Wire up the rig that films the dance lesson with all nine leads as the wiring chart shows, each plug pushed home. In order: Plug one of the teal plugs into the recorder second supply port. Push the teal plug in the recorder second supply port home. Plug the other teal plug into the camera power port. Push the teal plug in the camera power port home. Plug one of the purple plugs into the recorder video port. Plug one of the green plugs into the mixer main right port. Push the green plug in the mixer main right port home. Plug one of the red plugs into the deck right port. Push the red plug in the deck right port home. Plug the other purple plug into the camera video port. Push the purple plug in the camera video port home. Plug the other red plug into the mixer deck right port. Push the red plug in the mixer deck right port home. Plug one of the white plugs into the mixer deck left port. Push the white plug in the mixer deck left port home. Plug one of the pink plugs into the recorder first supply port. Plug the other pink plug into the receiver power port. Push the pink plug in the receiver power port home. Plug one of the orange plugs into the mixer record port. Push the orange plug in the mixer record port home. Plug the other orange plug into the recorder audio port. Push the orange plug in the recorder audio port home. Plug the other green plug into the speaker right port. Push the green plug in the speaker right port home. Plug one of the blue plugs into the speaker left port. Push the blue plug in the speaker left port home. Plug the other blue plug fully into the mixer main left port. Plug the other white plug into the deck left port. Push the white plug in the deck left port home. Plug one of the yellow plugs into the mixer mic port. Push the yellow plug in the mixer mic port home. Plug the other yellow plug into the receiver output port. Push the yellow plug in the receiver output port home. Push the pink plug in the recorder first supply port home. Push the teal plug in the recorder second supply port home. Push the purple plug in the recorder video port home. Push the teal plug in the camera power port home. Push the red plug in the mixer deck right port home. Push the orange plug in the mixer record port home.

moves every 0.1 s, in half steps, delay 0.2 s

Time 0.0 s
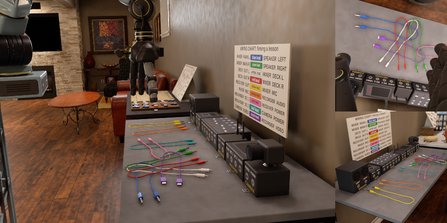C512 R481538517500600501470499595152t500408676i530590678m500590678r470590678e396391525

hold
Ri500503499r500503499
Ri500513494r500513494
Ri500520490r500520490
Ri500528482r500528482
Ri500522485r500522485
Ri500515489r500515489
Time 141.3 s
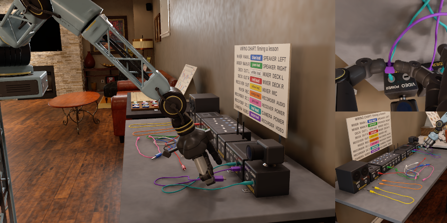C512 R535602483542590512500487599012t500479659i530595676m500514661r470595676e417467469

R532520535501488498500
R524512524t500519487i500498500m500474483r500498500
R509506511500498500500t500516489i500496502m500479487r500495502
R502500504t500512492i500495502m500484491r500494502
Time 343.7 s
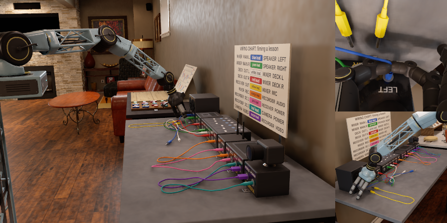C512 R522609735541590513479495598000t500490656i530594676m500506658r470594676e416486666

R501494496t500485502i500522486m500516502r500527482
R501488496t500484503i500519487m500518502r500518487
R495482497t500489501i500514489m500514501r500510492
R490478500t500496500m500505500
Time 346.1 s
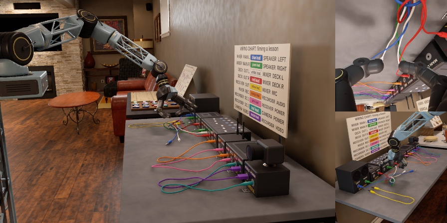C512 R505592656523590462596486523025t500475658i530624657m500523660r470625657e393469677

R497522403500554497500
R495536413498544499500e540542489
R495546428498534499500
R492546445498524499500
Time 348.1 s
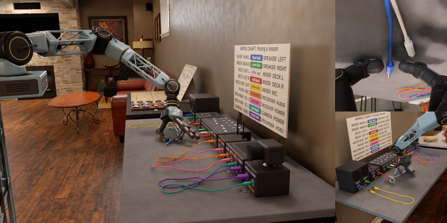C512 R501615624495590456591486460025t500475658i530630652m500523660r470625657e410488670

R497504498t500504500i500494506m500496500
R497504498501500506500i500495505m500495500
R497502498t500504500m500495500
Rt500503500m500495500
Rt500503500m500495500
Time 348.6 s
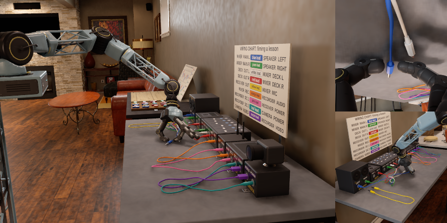C512 R500616624495590456591486460018t500478658i530630651m500520660r470625657e410488670

Rt500503500m500495500
Rt500504500m500495500
Rt500504500m500495500
Rt500504500m500495500
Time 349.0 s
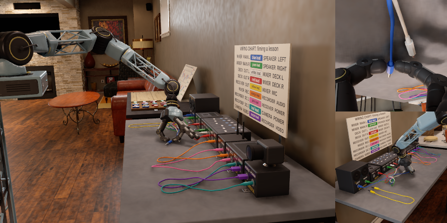C512 R500615624495590456591486461010t500481658i530631651m500514660r470625657e410488670

Rt500502499m500496498
R500498497t500509494i500492508m500484490r500497503
R500492497t500516490m500474482r500493506
R501484498t500520487i500491508m500470478r500491507
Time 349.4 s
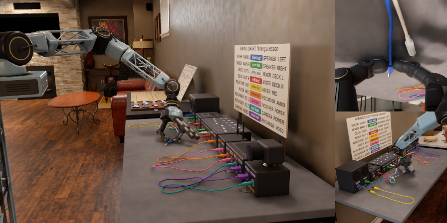C512 R500615624495590456591486461007t500482659i530630651m500513661r470625657e410488670

R500480500i500490509r500492506
R498478499t500521486m500469478r500492506
R498478499r500492505
R498484499i500493506r500492505
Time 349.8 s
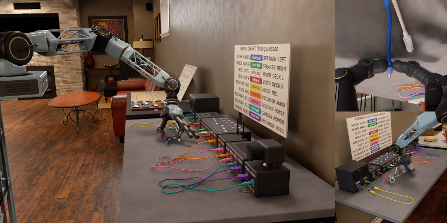C512 R500612624494590457591487461006t500482660i530625656m500512660r470615664e410485670

Rt500522485i500492506r500492505
Ri500492506r500492505
Ri500492506r500492505
Ri500492505r500492504
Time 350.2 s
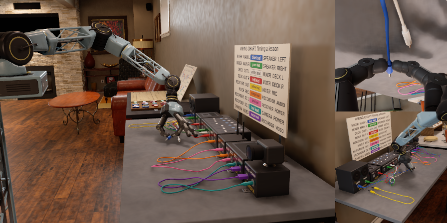C512 R500609624493590457591488461006t500482660i530618662m500511661r470606670e410483670

Ri500492505m500469477
Ri500492505
Ri500492505r500497501
Rt500523484i500492505
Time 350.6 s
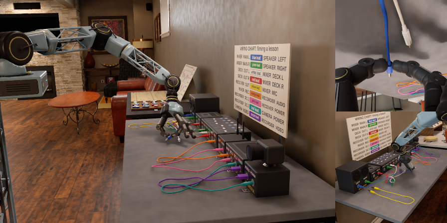C512 R500609624493590457591488460006t500482660i530609668m500511661r470597675e410483670

Ri500512492m500470478r500512494
Ri500517489r500518490
Ri500517488r500517490
Ri500514489r500517488
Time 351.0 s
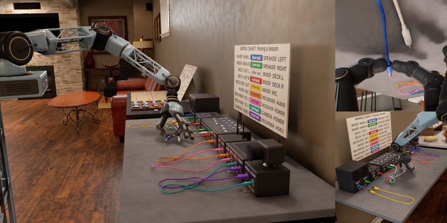C512 R500609624493590457591488460005t500481661i530608669m500510660r470601673e410483670

Ri500508493r500516488
Ri500506495
Ri500506494
Rr500503497
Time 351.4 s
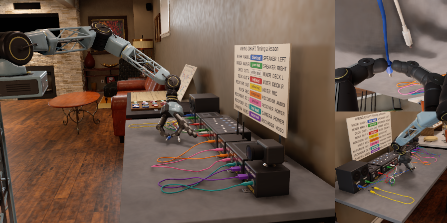C512 R500609624493590457591488461005t500482661i530620661m500510660r470623659e410483670

hold
hold
R497488498500490500500
R492476497500478500500
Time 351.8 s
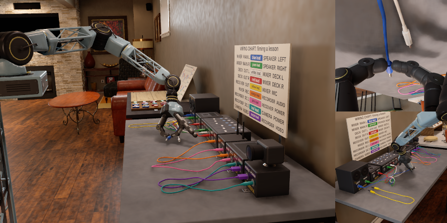C512 R500609624493590457591488460005t500482661i530619662m500510660r470624657e410483670

R488468499500466500500
R488468504500458500500e460454516
R492474511500454500500
R494482515498456499500
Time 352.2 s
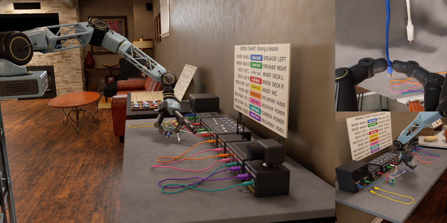C512 R498604624503590457598488482005t500482661i530620661m500510660r470624657e404474672

R496488517498456499500
R497490518500456500500
R498490520500456500500
R498492520500456500500
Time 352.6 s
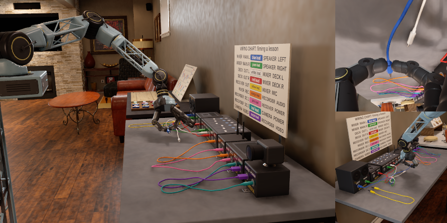C512 R498601627517590460598488515005t500481661i530620661m500510660r470624657e399465673

R498492523500456500500
R501490520500456500500
R501492520500456500500
R502494521500456500500
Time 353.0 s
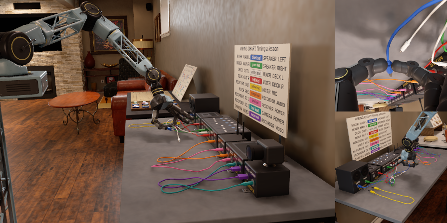C512 R498599632529590467588488546005t500481661i530620661m500510660r470624657e398454669

R505494521500456500500
R507494522503456500500
R509494521503456500500
R512494521502456501500
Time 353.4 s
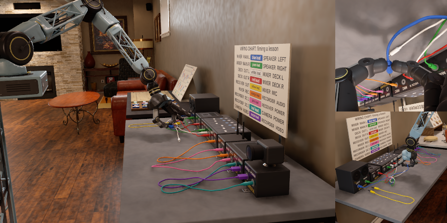C512 R499598637538590478568488572005t500481661i530620661m500510660r470624657e403444661

R514496522500454500500
R518496523500454500500
R518498523502456501500
R518498523502456501500
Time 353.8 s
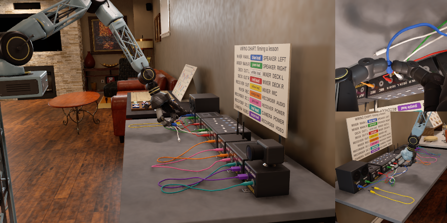C512 R502597642543590492541489591005t500481661i530620661m500510660r470625657e413436649

R523498523502456501500
R527498524502456501500
R537502524502460501500
R546504522502464501500
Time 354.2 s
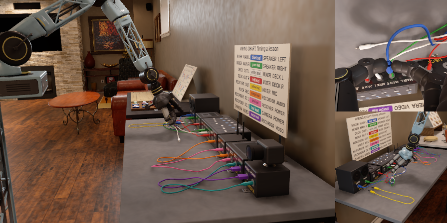C512 R507597648543590506510489599005t500481661i530620661m500510660r470625657e424432634

R546512518502474501500
R542520513502482501500
R531534507502488501500
R519542504500492500500
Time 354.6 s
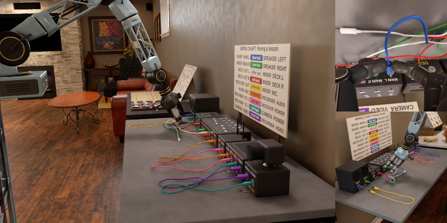C512 R516599652541590514489489599005t500481661i530620661m500510660r470625657e435435623

R509542501500494500500
R503532502
R503516500
hold
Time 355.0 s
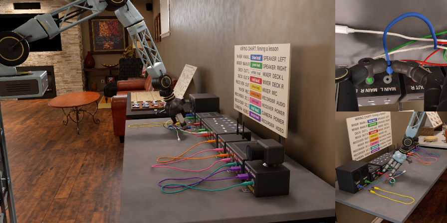C512 R519607653540590516485490598005t500481661i530620661m500510660r470625657e440442621

R500500500
hold
hold
hold
R520494502500508497500
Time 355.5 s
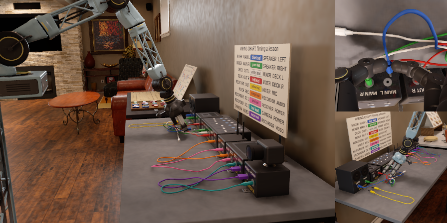C512 R519607653540590516485489598005t500481661i530620661m500510660r470625657e441443621

R539490503500514493500
R540496506
R529504503
R522506501500502500500
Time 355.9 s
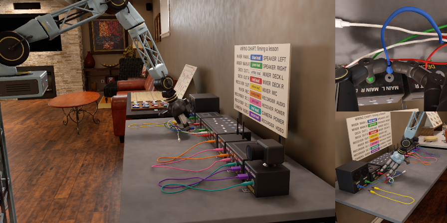C512 R525606654543589514490489599005t500481661i530620661m500510660r470625657e440445625

R515504503
R508502503
hold
hold
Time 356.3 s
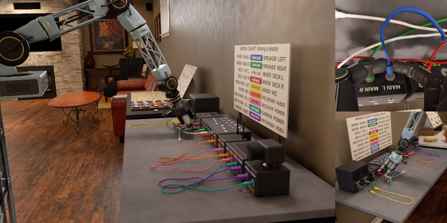C512 R528607654543589513491489599005t500481661i530620661m500510660r470625657e441447625

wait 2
R509500501
R518500503
R522500503
R525498503
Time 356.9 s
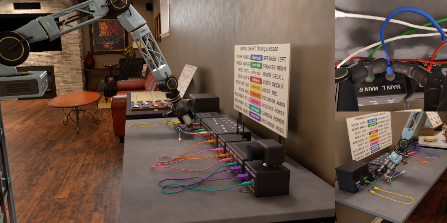C512 R529607654544589513491489599005t500481661i530620661m500510660r470625657e442448624

hold
R520498502
Ri500506494
hold
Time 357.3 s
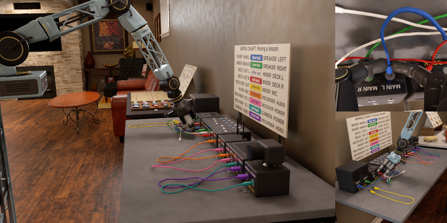C512 R530607654543589513491490599005t500481661i530620661m500510660r470625657e442449624

hold
R512498501500494500500i500506494
R506500499499490504500
R503500500
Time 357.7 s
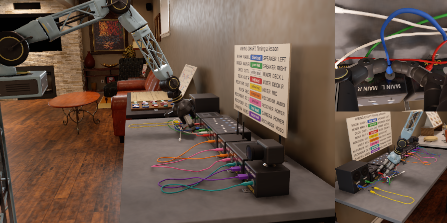C512 R530607654543589513490490599005t500481661i530621660m500510660r470625657e442448623

hold
R504502501
R509502501
R512500501
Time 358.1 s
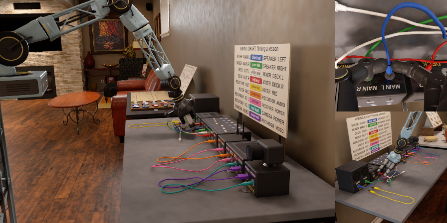C512 R530607654541590514488490599005t500481661i530621660m500510660r470625657e444448621

R513500502
R516500501
R518500503
R522500503
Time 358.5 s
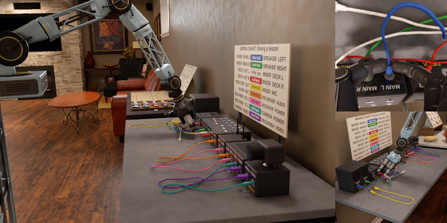C512 R530607654540590514488490599005t500481661i530621660m500510660r470625657e444448620

R524500504
R525500503
hold
hold
